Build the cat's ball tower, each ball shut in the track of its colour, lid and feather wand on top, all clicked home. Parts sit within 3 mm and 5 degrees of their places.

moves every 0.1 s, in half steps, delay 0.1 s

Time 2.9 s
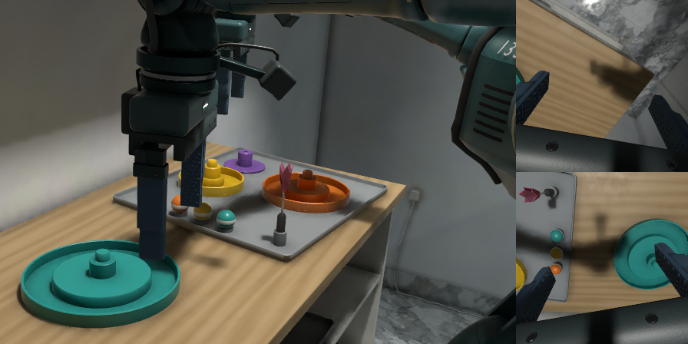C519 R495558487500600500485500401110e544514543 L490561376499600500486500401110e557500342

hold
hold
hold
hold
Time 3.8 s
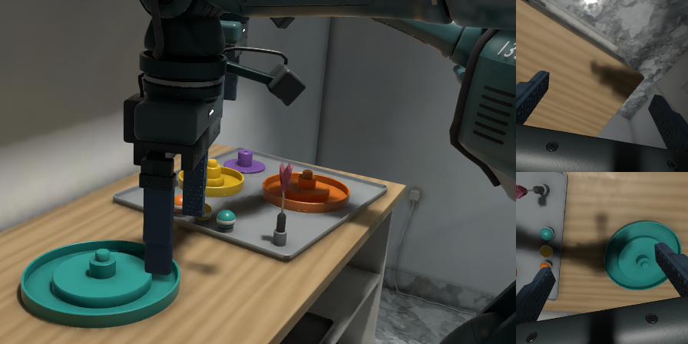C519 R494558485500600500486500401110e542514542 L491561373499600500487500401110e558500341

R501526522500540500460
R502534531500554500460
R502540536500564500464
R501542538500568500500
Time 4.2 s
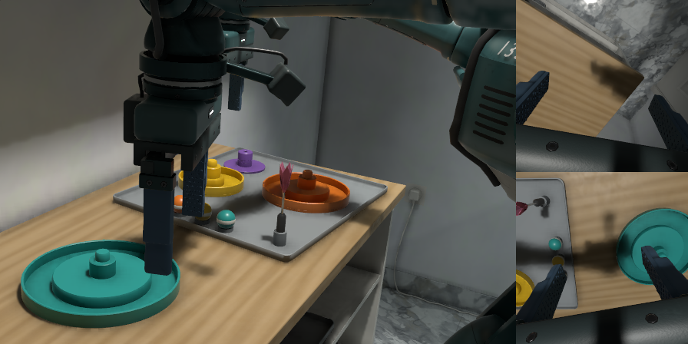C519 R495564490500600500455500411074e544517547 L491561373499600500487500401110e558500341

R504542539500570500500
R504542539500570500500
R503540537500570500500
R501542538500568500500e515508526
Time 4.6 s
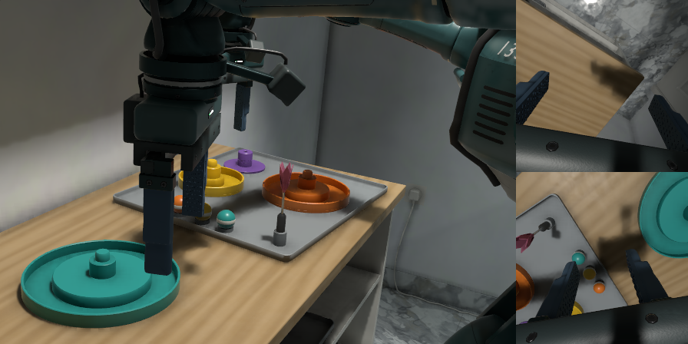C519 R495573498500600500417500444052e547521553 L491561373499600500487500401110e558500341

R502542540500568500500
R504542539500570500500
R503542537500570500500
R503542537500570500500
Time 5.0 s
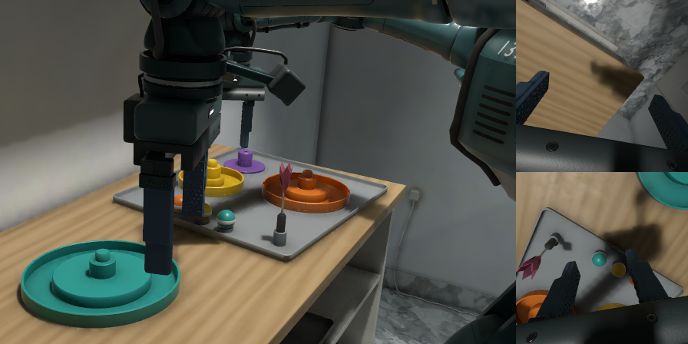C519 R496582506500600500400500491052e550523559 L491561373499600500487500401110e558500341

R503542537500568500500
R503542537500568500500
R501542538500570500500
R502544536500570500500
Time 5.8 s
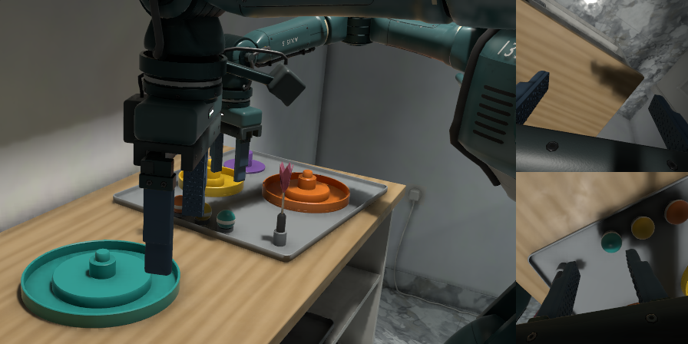C519 R497601521500600500440501580052e555530566 L491561373499600500487500401110e558500341

R502536515500548500500
R499526507500532500500
R499512503500516500500
R500504500
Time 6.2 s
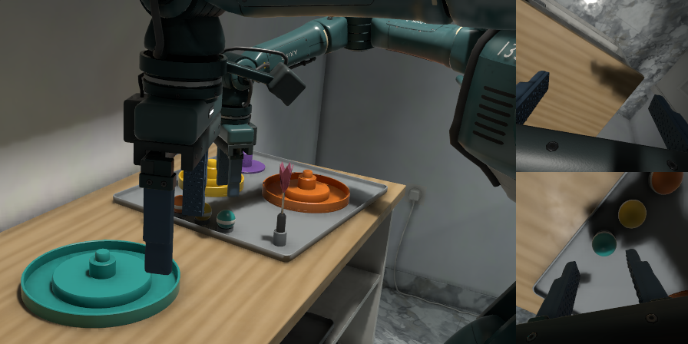C519 R497608524500600500467500594052e555533567 L491561373499600500487500401110e558500341

hold
hold
R501512502
R501526502
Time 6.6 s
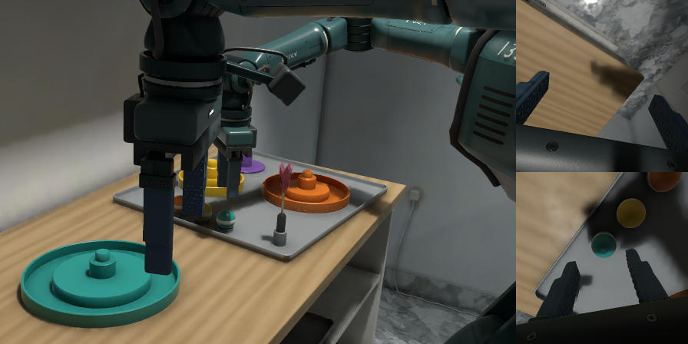C519 R497608524500600500468500595052e555533567 L491561373499600500487500401110e558500341

R504542503
R504552503
R501554502
R500546500
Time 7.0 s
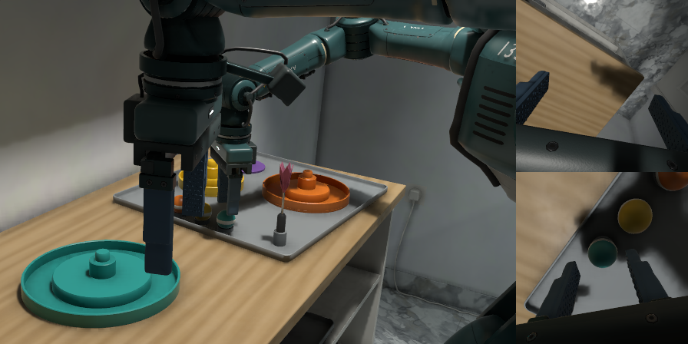C519 R498618525500600500468500595052e555538566 L491561373499600500487500401110e558500341

R500532500
R500522500
R500512500
hold
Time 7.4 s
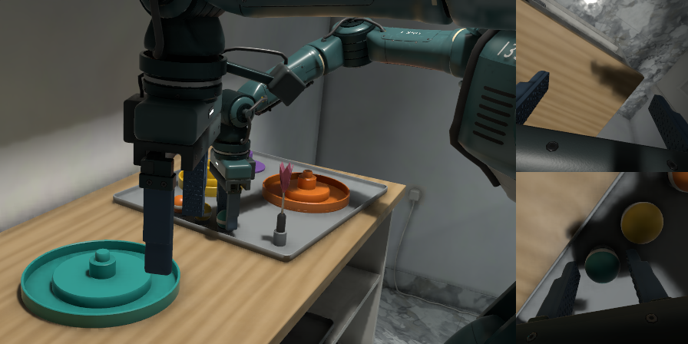C519 R498624525500600500468500595052e554540565 L491561373499600500487500401110e558500341

hold
R500500500501500502460
R500500500501500502460
R500500500500500500460
R500498500500500500462
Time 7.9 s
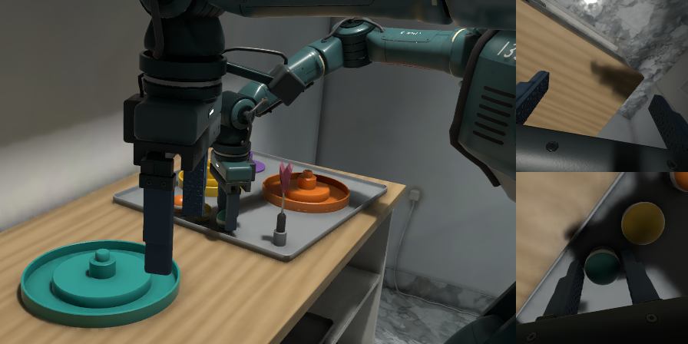C519 R498624525499600500468499595035e554540565 L491561373499600500487500401110e558500341

hold
R500500500
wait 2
R500486500
R496470497
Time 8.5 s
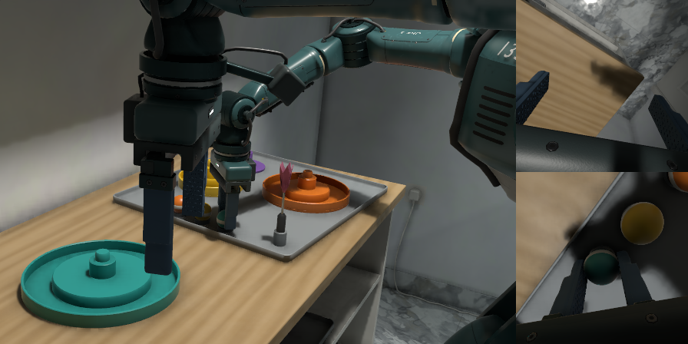C519 R498624525500600500468500595034e554540565 L491561373499600500487500401110e558500341

R482454480496496509500
R463448459494494517500
R440456442490492524500
R427470431489492525500e469492465
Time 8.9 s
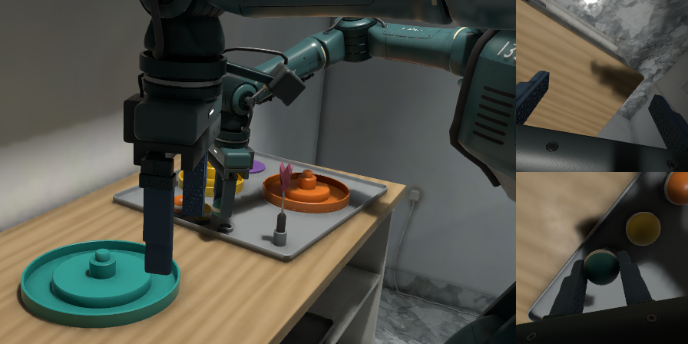C519 R492614519491600497465500594034e553537564 L491561373499600500487500401110e558500341

R426482422489492525500
R435486413490492526500
R455490404488490527500
R471492399487492526500
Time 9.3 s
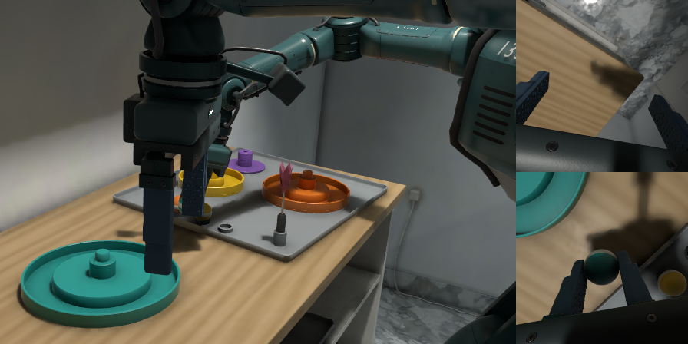C519 R478610502474596489459500591034e546537555 L491561373499600500487500401110e558500341

R485492400486492524500
R490490405488492523500
R492492429491494517500
R493496456494496510500
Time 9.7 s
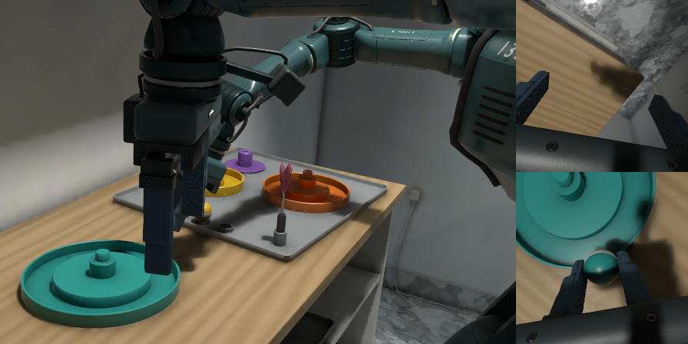C519 R474608482459589479454500589034e542539549 L491561373499600500487500401110e558500341

R494500478497498506500
hold
hold
hold
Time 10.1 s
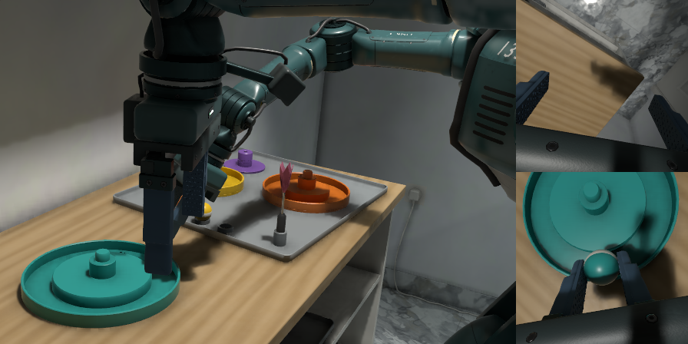C519 R473608478456587476453500588034e542540548 L491561373499600500487500401110e558500341

hold
R498510501
R497524502
R497542502e498518492
R497554502e495520487
R497552499e500526491
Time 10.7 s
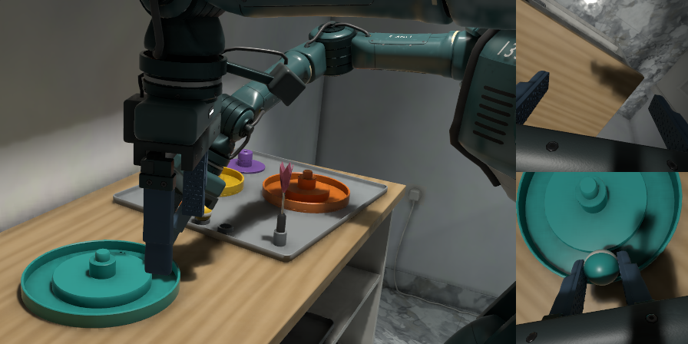C519 R473615478456587477453500588034e541543546 L491561373499600500487500401110e558500341

R498544501e501528493
R500532500e502520495
R500522500e500510496
R500512500
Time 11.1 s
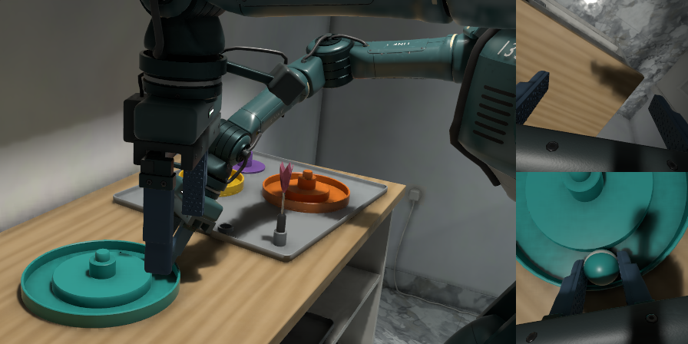C519 R472623478456587477453500588034e541548544 L491561373499600500487500401110e558500341

R500504500
hold
hold
R500500500500500500510
hold
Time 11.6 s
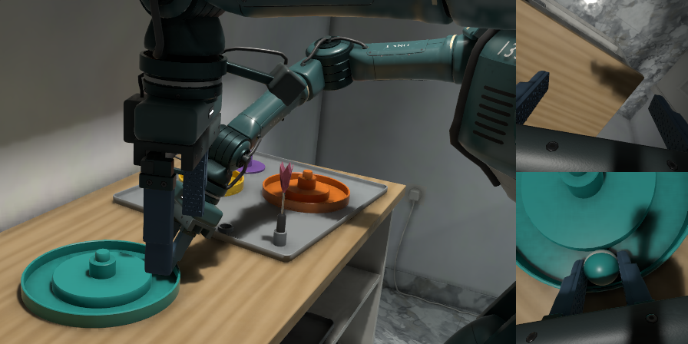C519 R472624478456587477453500588034e541548544 L491561373499600500487500401110e558500341

hold
hold
hold
hold
R500484500
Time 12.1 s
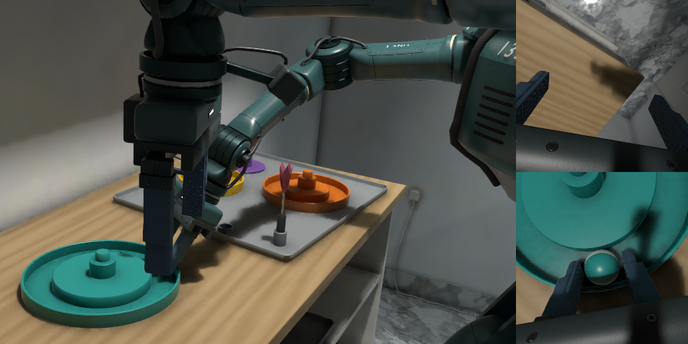C519 R472624478456587477453500588044e541548544 L491561373499600500487500401110e558500341

R502464503
R506440515
R512428530500500500518
R522438559
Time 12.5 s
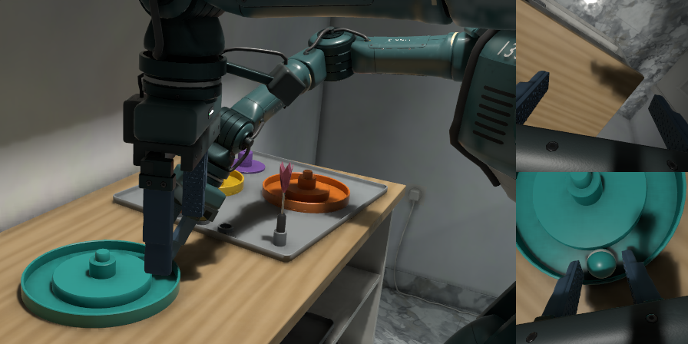C519 R474613481456587477453500588046e543542550 L491561373499600500487500401110e558500341

R527458586e547470575
R527474602e555478577
R525482605499498498500e559482572
R526492603e563490568
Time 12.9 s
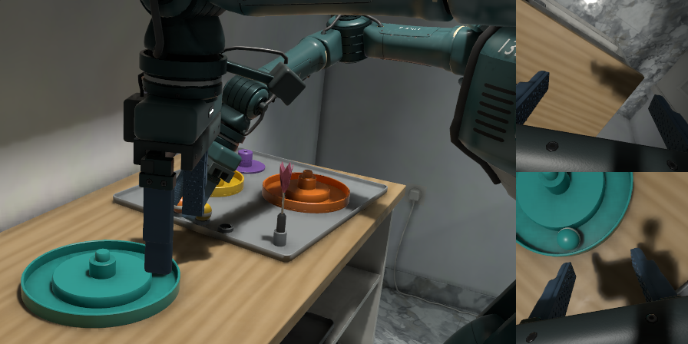C519 R480606501456587476453500588062e554537565 L491561373499600500487500401110e558500341

R527490604e568494563
R531496604500500500500e569496558
R534496605
R541500601
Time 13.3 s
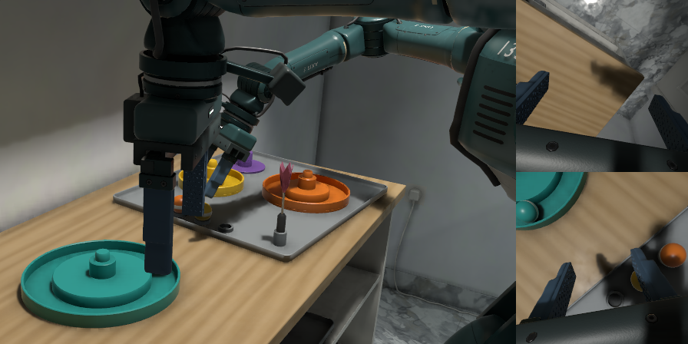C519 R486605523456587476452500588062e569536578 L491561373499600500487500401110e558500341

R548500597
R558502591
R565502587
R573502581
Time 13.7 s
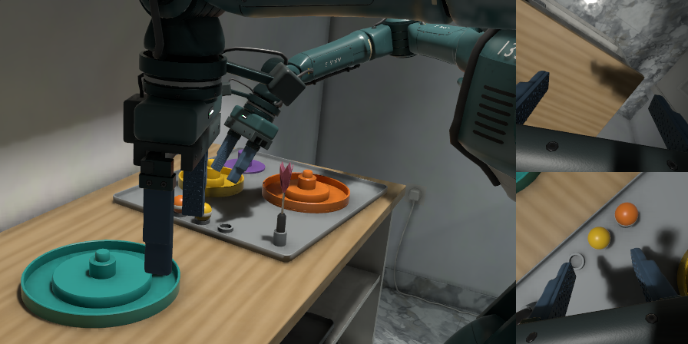C519 R498605543456587476452500588062e587537586 L491561373499600500487500401110e558500341

R578502578500498500500
R581502571
R584502568
R585500565
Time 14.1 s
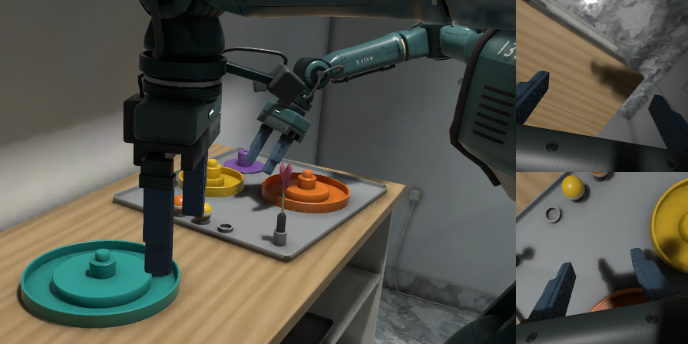C519 R515605558456586476452500587062e609537590 L491561373499600500487500401110e558500341

R585500565
R581502567
R575502564e580504483
R553502550e558508486
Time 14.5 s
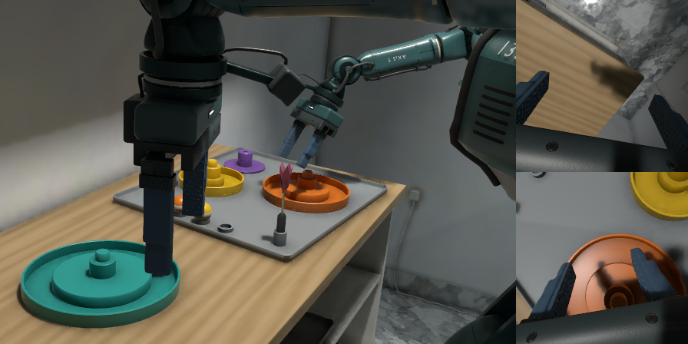C519 R532605572456587476451500587062e628537588 L491561373499600500487500401110e558500341

R534502536
R514502517
hold
R500500500
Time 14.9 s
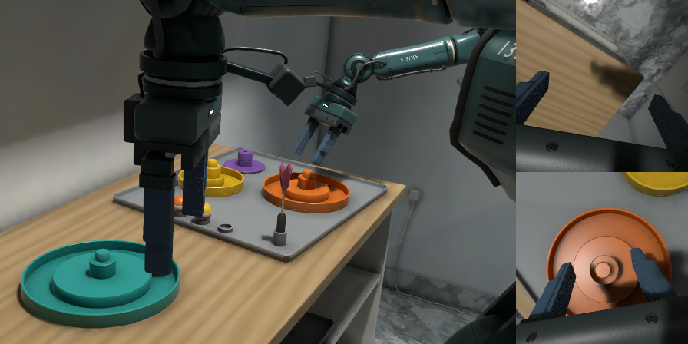C519 R537605576456587476451500587062e633538587 L491561373499600500487500401110e558500341

hold
R500502500
R502510499
R503524498
R503540498
R503548498
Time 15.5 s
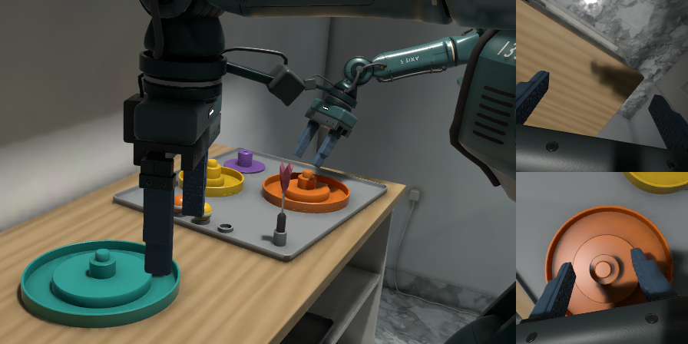C519 R538609576456587476451500587062e632538587 L491561373499600500487500401110e558500341

R502548499
R502540499
R499530498
R500522500
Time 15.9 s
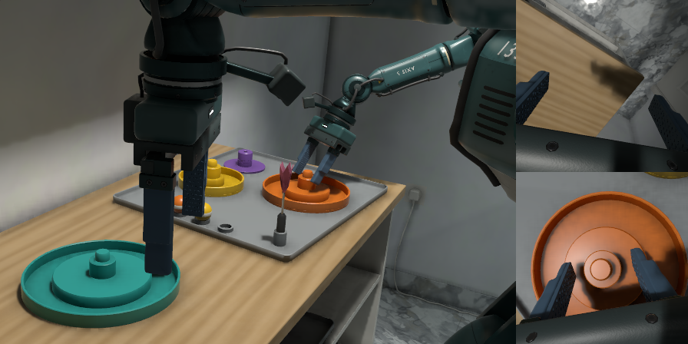C519 R538618576456587476451500587062e629538588 L491561373499600500487500401110e558500341

hold
R500504500
hold
R500500500500500500460
R500500500500500500460
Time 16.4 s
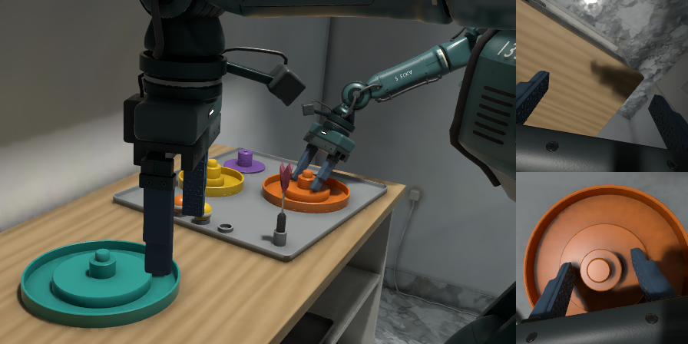C519 R538620576456587476451500587062e628538588 L491561373499600500487500401110e558500341

R500500500500500500460
R500500500500500500460
R500500500500500500460
R500500500500500500490
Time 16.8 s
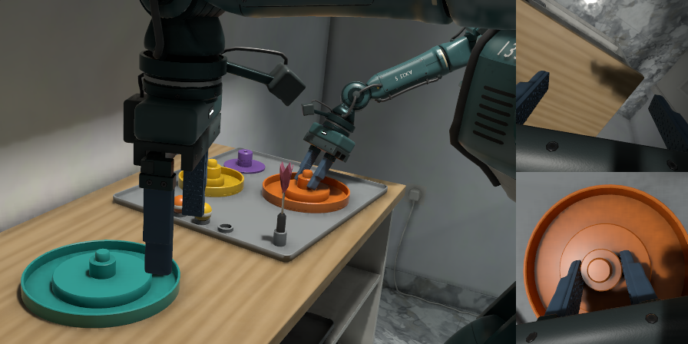C519 R538620576456587476451500587039e628538588 L491561373499600500487500401110e558500341

R500500500500500500490
R500500500500500500490
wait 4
R500484500
R497466495
R475454473
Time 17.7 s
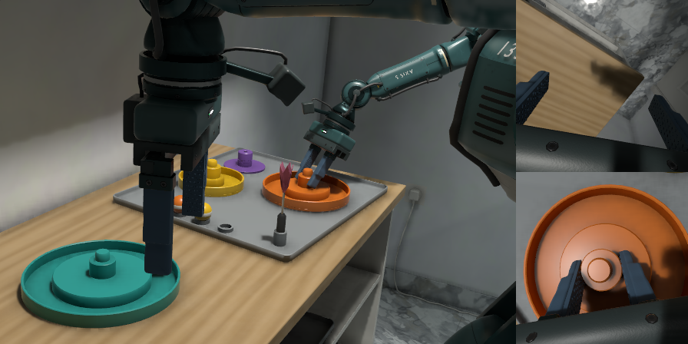C519 R538617575456587476451500587039e629537588 L491561373499600500487500401110e558500341

R453454449
R432460433
R424470426
R420478423
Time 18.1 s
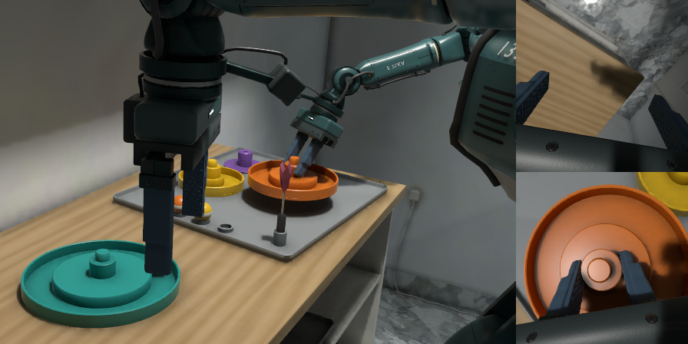C519 R525609563457587476451500587039e619537589 L491561373499600500487500401110e558500341

R420480423
R422482427e402494498
R421482425e397488492
R421484425
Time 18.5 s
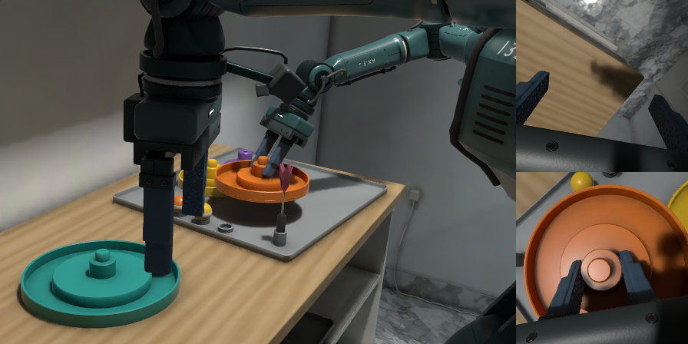C519 R508605547456587476451500587039e598536589 L491561373499600500487500401110e558500341

R424486421500502500500
R424486419
R428488417
R432488416
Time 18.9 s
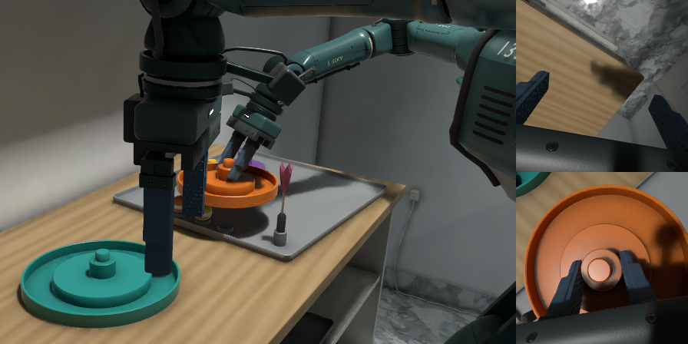C519 R492603530457587476452500588039e577535582 L491561373499600500487500401110e558500341

R432488412
R436488410e417492441
R438490411e420492435
R441488407e423496428
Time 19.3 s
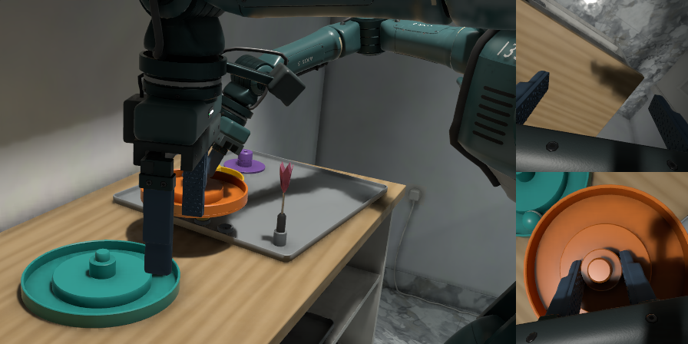C519 R478601511457587476452501588039e558534570 L491561373499600500487500401110e558500341

R444490408e430498425
R444490405
R443492403
R446494404
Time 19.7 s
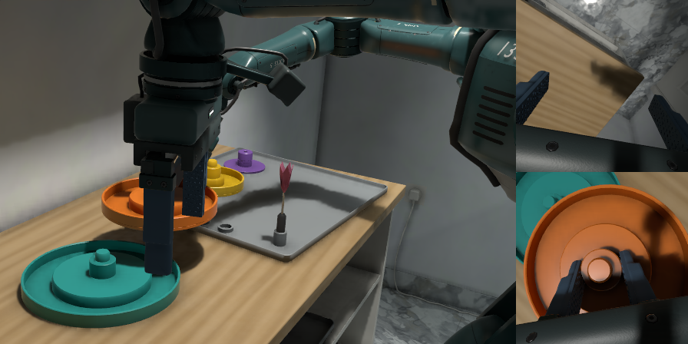C519 R465599491457587476452501588039e544535552 L491561373499600500487500401110e558500341

R447498406501502502500
R446500409
R448506415
R460512440
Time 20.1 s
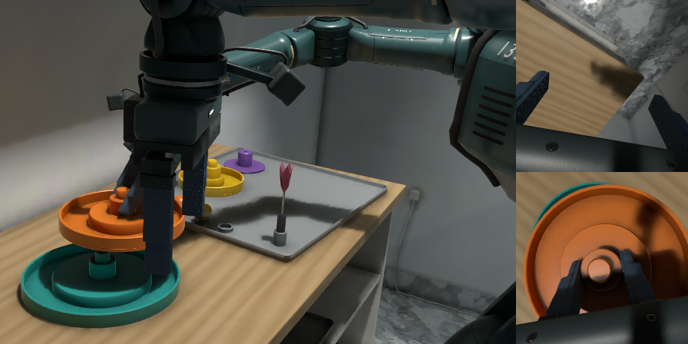C519 R454599472456587477453500588039e536538531 L491561373499600500487500401110e558500341

R473514465
R486510487
hold
hold
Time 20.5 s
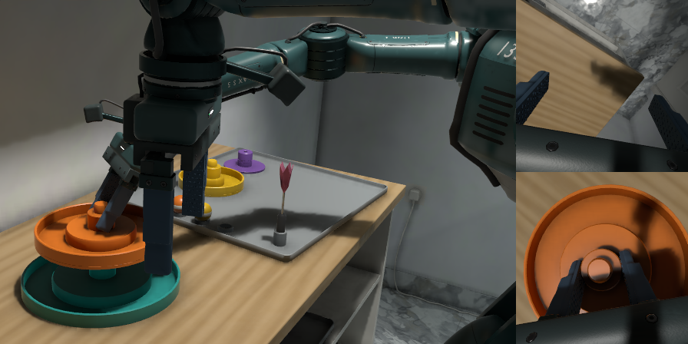C519 R451602467456587476453500588039e534540524 L491561373499600500487500401110e558500341

R501500502
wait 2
R500512500
R502526499
R502530499
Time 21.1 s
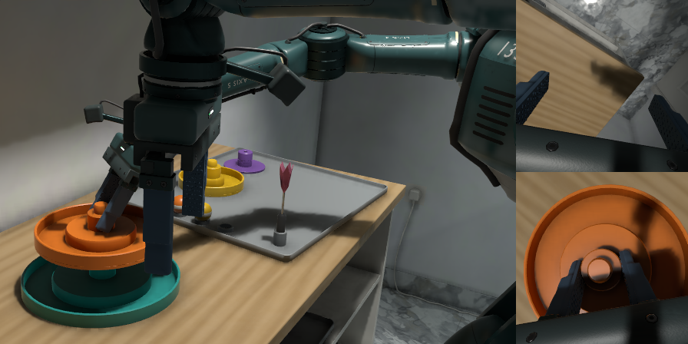C519 R451603467456587477453500588039e534542524 L491561373499600500487500401110e558500341

R500528500
R500524500
R500526500
R500528500
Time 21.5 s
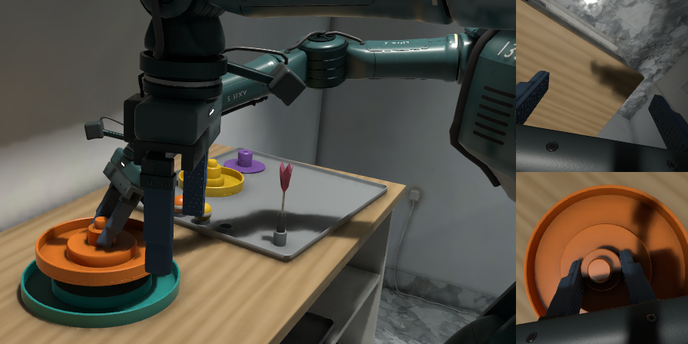C519 R451609467456587477453500588039e534545523 L491561373499600500487500401110e558500341

R498530501
R498538501
R498542501
R498542501
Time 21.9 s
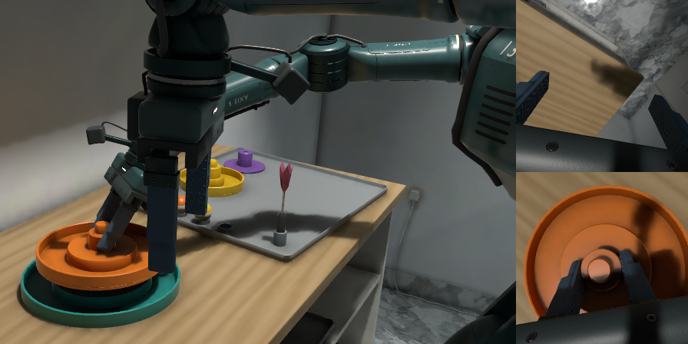C519 R451610467455586476453500588039e535545523 L491560373499600500487500401110e558500341

R498540501
R498528501
R498514501
R498502501
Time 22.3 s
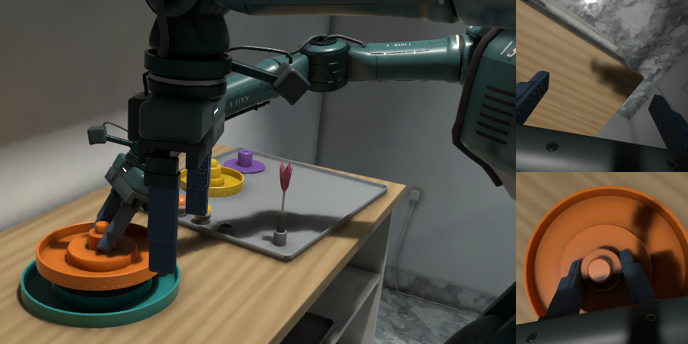C519 R451610467454586476453500589039e534545523 L491561373499600500487500401110e558501341

R498492501
R498490501
hold
hold
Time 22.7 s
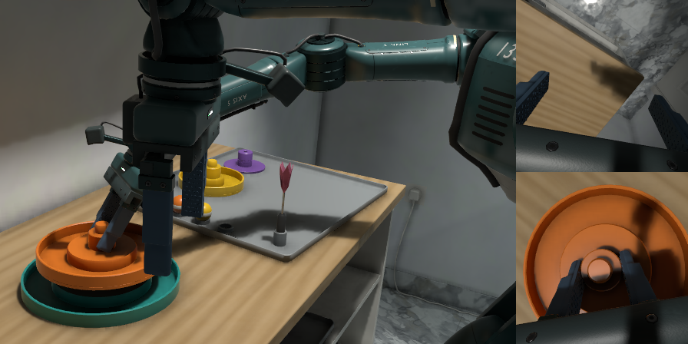C519 R451610467456587476453500588039e534545523 L490561373499600500487500401110e558501341

hold
hold
R500498500498500501517
R500502500
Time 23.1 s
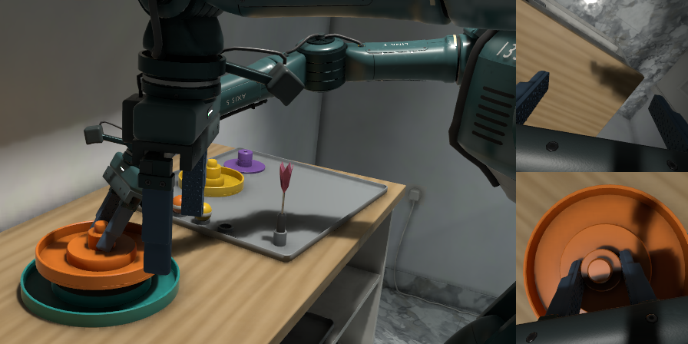C519 R451610467456587477453500588039e534545523 L490561373499600500487500401110e558500341

hold
R503508501
hold
hold
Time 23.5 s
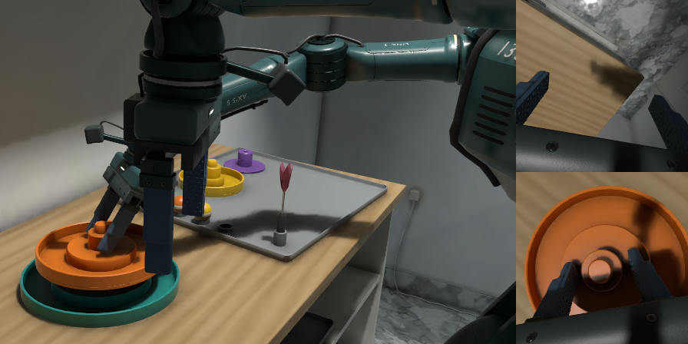C519 R451610467456586476453500588056e534545523 L491561373499600500487500401110e558500341

hold
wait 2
R500486500
R499468503
R503444514500502500500
